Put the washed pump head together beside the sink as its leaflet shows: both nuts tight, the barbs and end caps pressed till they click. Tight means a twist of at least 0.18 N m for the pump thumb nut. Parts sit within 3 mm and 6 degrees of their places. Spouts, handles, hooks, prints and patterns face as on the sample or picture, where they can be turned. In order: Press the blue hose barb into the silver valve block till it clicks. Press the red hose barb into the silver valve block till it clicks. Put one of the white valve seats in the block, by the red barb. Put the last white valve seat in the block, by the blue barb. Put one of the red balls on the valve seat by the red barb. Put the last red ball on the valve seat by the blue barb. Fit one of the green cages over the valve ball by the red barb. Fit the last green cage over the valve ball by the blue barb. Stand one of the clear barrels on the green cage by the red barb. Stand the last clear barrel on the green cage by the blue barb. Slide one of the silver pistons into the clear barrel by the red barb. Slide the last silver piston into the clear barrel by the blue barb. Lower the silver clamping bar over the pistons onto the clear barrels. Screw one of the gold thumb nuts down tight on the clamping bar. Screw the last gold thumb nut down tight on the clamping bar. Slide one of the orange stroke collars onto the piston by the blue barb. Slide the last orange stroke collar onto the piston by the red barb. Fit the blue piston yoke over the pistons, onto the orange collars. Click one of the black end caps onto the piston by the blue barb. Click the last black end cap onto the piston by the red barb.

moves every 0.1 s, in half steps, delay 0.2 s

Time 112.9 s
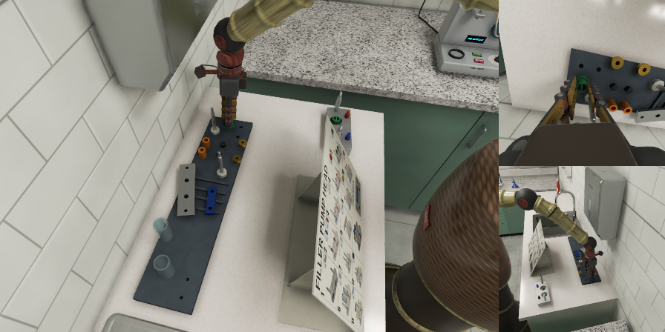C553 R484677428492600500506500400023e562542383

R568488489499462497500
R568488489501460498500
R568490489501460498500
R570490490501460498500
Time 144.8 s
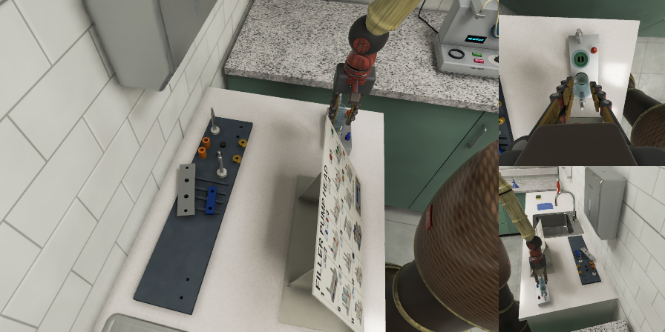C553 R563667415502600510599500485035e598505375

R500506500
R501502498
R500500496
R501498494
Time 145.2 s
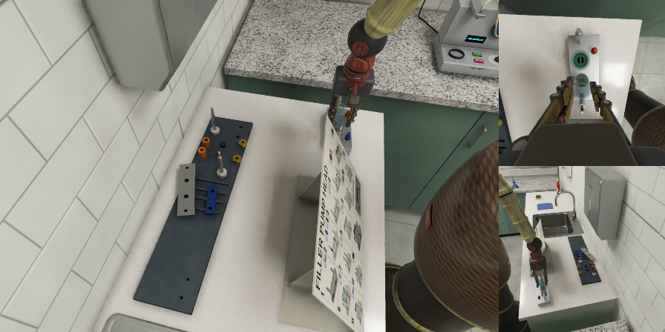C553 R563669416502600510599500485035e597507376

R501498494
R501498494497500501500
R503500499496500500500
R504502502490500502500
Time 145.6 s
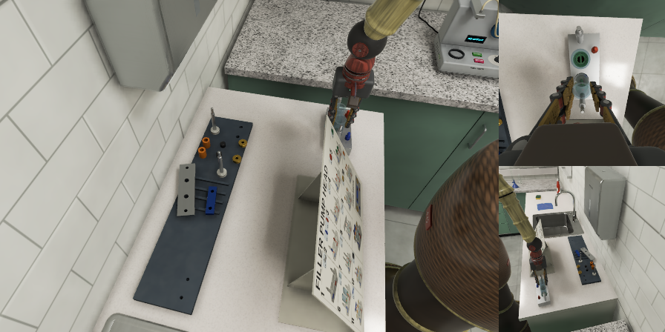C553 R563669415501600510599500485035e597507376

R503504504487500503500
R502506505487500503500
R503504504492500503500
R502500501
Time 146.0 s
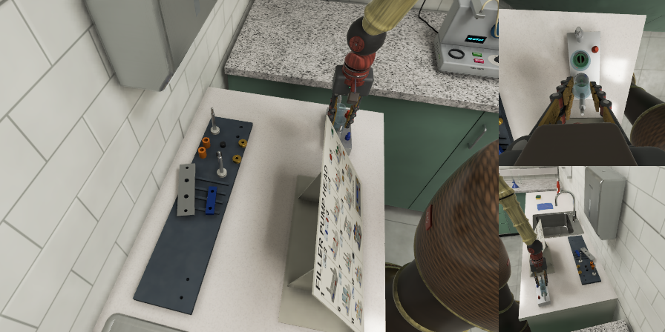C553 R563671416501600503599500485035e597508379

R502496496502500501500
R500496496503500499500
R500496496
hold
